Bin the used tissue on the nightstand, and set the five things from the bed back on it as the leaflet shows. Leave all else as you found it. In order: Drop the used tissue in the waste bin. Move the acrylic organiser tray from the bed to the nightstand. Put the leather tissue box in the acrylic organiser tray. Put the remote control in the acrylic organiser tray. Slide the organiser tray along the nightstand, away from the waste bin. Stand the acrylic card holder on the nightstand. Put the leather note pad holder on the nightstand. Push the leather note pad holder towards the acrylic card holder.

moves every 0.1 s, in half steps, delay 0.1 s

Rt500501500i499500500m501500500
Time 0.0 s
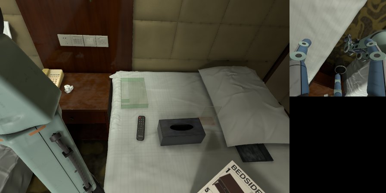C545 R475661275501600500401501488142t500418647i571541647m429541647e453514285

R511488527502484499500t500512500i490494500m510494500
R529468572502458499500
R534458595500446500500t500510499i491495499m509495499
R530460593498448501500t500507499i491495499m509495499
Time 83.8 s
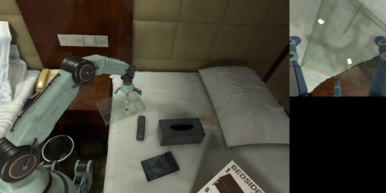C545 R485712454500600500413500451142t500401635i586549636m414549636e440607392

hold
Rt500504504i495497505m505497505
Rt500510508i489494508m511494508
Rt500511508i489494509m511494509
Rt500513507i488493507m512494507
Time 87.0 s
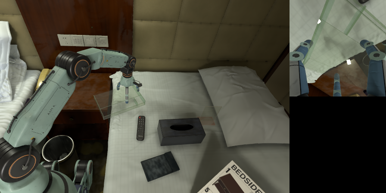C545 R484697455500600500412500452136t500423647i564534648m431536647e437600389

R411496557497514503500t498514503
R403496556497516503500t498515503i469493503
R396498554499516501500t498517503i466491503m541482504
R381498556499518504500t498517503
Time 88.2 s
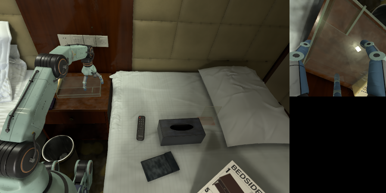C545 R414707485498600498401498488136t500424647i564535648m431537647e406616405

R466560534500504503500t497513503
R484556532t497513503
R493546524t497513503i469494503m540485504
R497536514t497513503
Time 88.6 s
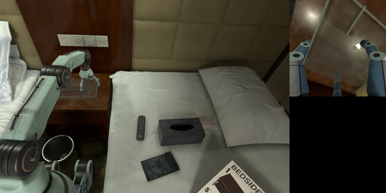C545 R409720492498600498401497490136t500424647i564535648m431537647e404636409

R499522507t497513503i470494503
Rt497513503
R500508497501500501500t498506502i485496503m520492505
Rt500499500i499500500m500500501
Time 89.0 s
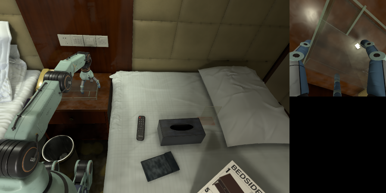C545 R408722493498600500401498490137t500423647i565536648m431537647e404638409

R500506497497500503500t500498500i501501501m498501500
Rt500496500i502502500m497502499
Rt500490497i508506497m493505496
Rt500486493i512509493m490508493
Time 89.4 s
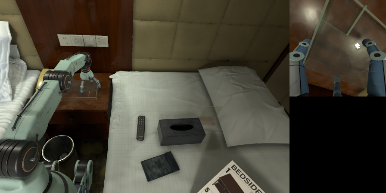C545 R408723493497600499401497490142t500417646i570538647m426540645e404640409

Rt500490494i512509492m490509492
Rt500496497i506504496m497504497
Ri501501499m501500500
Rt500501501
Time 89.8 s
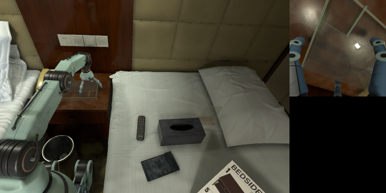C545 R408723493497600499401497490142t500408640i580546641m419547640e405640409

hold
hold
Rm501500501
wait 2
R500462500
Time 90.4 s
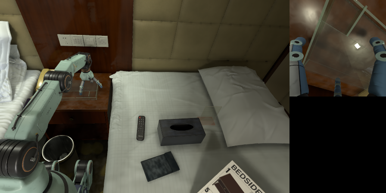C545 R408723493497600498401497490142t500408641i579546641m421546641e405640409

R504426499500504500500t500495496i505503496m496502496
R527416493499516499500t500491492i508505493m492505493
R552424488499530499500
R578430482499542499500t500495496m495503496
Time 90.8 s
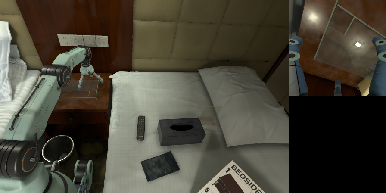C545 R414707492497600499400497502142t500401635i586549636m415550636e407627408

R593432478499550499500
R598436477499554499500
R595440477499554499500
R592446474499552499500
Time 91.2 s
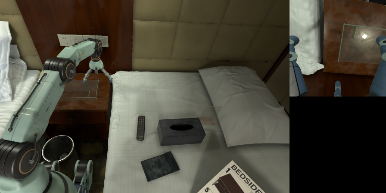C545 R438691486497600499411498546142t500399634i587551634m413551634e417617404

R592452468499552499500
R594460461497552497500
R596466455497554497500
R599472450499556499500
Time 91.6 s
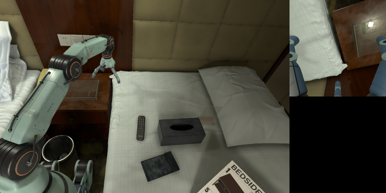C545 R456683479498600499433500574142t500399634i587551634m413551634e426610399

R602476444499558499500
R604484437499558499500
R604490431500558497500
R607494426500560497500
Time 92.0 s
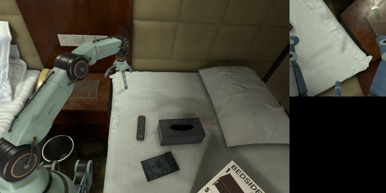C545 R480679465498600499472500596142t500399634i587551634m413551634e436603391

R602498427499558499500
R602500427499558499500
R607500423499560499500
R607500417499562499500
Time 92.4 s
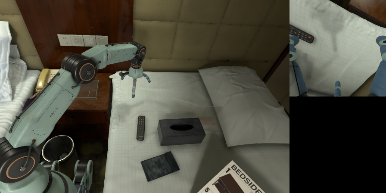C545 R503679448498600500518500598142t500399634i587551634m413551634e447601384

R607500414499562499500
R601500414499560499500
R594502416499558499500
R584500417500556497500
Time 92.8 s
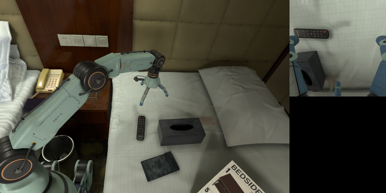C545 R525679429498600500560501580142t500399634i587551634m413551634e458604376

R575500417500554497500
R566498418499548499500
R561500417499546499500
R560502410499550499500
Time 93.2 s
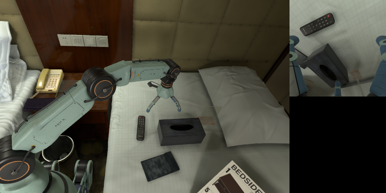C545 R542679408499600500589501546142t500399634i587551634m413551634e466604367

R559502406499552499500
R556508408499550499500
R546518421499542499500
R530542448499526499500
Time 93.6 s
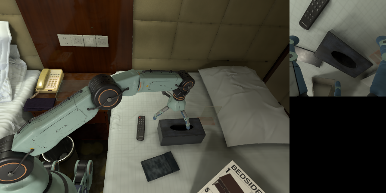C545 R553681391499600500599501516142t500399634i587551634m413551634e473606359

R513556479500510500500
R503540497500502500500
R501512501
hold
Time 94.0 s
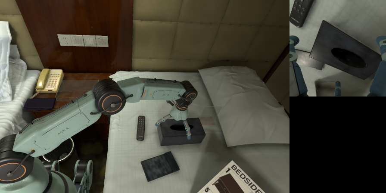C545 R555689388500600500599500511142t500399634i587551634m413551634e475609358

hold
R500530503
R501560504
R501562504
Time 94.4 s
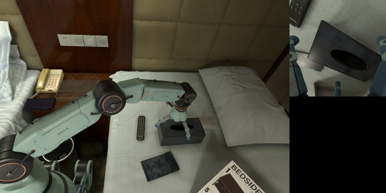C545 R555695389499600500599501511142t500399634i587551634m413551634e476612359

R501544501
R500522500
R500508500500500497500
hold
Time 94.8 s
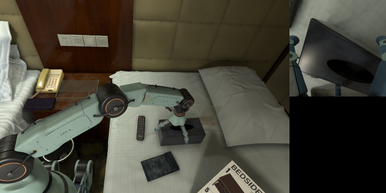C545 R555702389501600500599499511142t500399634i587551634m413551634e476614359

R500498500
hold
Rt500512509i489494509m510494508
hold
Rt500512508i489493508m510494508
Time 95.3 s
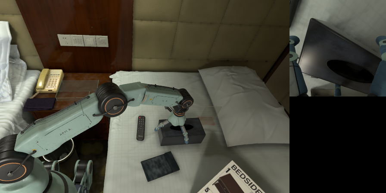C545 R555701389501600500599499511142t500405638i583548638m417548638e476614359

Rt500508505i489493507m510494507
Rt500497498i490494504m510494505
Ri491495503m500499500
Rt500501500i497499502m501499501
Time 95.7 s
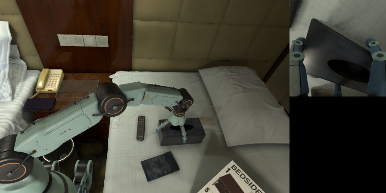C545 R555701389501600500599499511142t500408641i570540646m426543644e476614359

Rt500513505i484492505m515492506
Rt500524509i468483506m532483509
Rt500530508i456475503m543476507
Rm541478506
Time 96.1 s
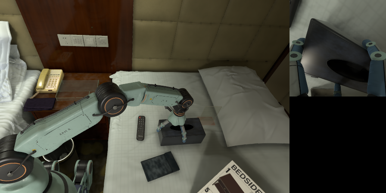C545 R555701389501600500599499511142t500414643i565536647m429540645e476613359

Rt500526507
R500494500i460479503m537481506
R500474500
R501446499
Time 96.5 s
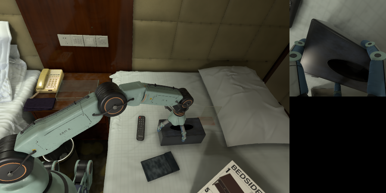C545 R555699389500600500599500511142t500416644i565536647m431539646e476612359

R500422500
R500430500
R500462500
hold
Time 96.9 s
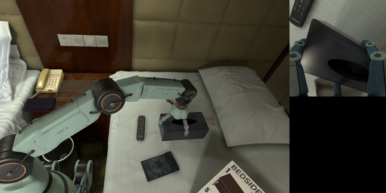C545 R555686389500600500599500511142t500416644i565536647m432539646e474608358

hold
hold
R471498545
R444498589
R436496600
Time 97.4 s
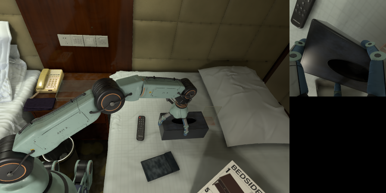C545 R551686395500600500599500511142t500416644i564536647m431539646e471606363

R441498589500502500500
R439498583
R430498583501500499500t501524506i460478502
R422498586
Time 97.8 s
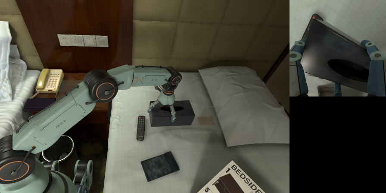C545 R537687415500600499599500510142t500416644i565536647m431539646e463604372

R412498590
R402498594
R393498594
R393498588
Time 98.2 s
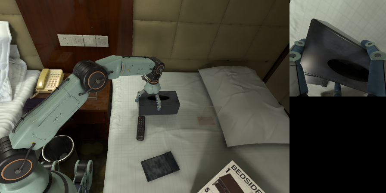C545 R516687436500600500599500510142t500416643i564536647m431539646e451601381

R399496583
R402496574501502499500
R399498569t501524507i459478503m537481506
R395498564500500500500t501524507i459478502
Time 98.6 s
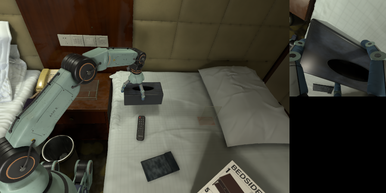C545 R493686453501600500600499509142t500416643i564536647m431539646e439600388

R394498560t501524507
R392498556t501524507
R389498550t501524507m537482506
R389498545t502524507
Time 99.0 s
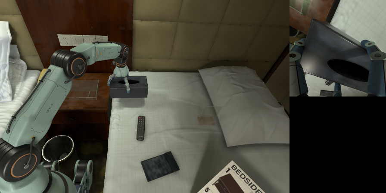C545 R469687466501600500600499509142t500416643i564536647m432539646e428600393

R385496543501500499500t502524507
R372498542t502524507
R361498539t502524507i458478502
R361498536t502524507
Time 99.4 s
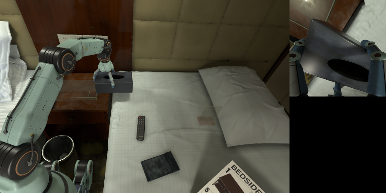C545 R442687476501600500600499509142t500416643i565536647m432539646e415599396

R370498530t502524507
R378500525t502524507
R385500518500502500500t502523507
R397500509t502523507
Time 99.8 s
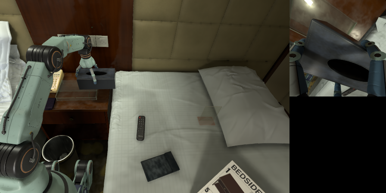C545 R413687482501600500600499509142t500416643i565536647m432539646e403601399

R402500506t502523507
R400502504t502524507
R395510505t502524507m536482506
R421524514t502524507
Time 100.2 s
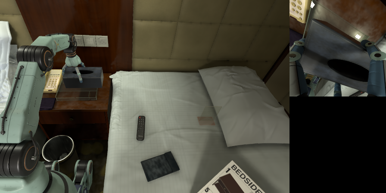C545 R390688483501600500600499508142t500415643i565536647m432539646e393603400

R450538527t502523507
R477548534t502523507
R491548534t502523507i457478502
R497540523t502523507
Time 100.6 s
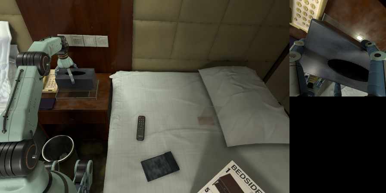C545 R381697489501600499600499508142t500415643i564536647m432539646e389618405

R500532511t502523507
R501516504t503523507
R501504501t502517506i468484504m527486506
Rt501506502i489494503m509495503
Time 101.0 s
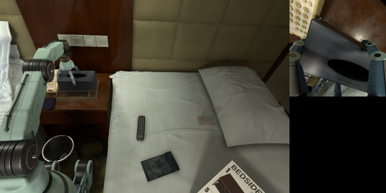C545 R380702492500600500600500508142t500415643i564536647m431539646e389623407

Rt500499500i501500501m499500501
Rt500498500i502501501m499501501
Rt500497500i503502501m498502501
Rt500490495i512508494m492506495
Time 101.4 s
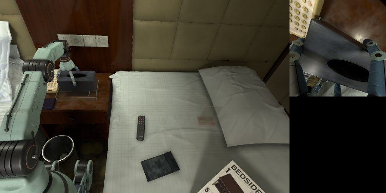C545 R381702492501600500600499508142t500410641i571539647m425542644e389623407

Rt500492495i512509492m492506494
R500502500t500496497i512509491m493506494
Rt500502501i504503496m498502498
Rt500504503i499500500m501500501
